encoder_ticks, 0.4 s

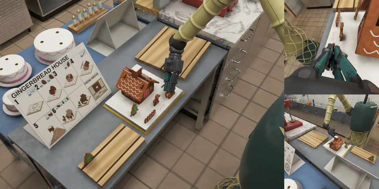R joints 133 2 9 105 37 -56 66, 648 -20 69, -36 58 -73, 93 14 -34, 7. Torso joints 602. Camera 65 692 1082, 48 -44 -76, -68 -73 -1
3562,2067,2152,3241,2471,1414,2801,7,602

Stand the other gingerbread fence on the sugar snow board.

3589,2106,2176,3306,2493,1535,2710,8,602
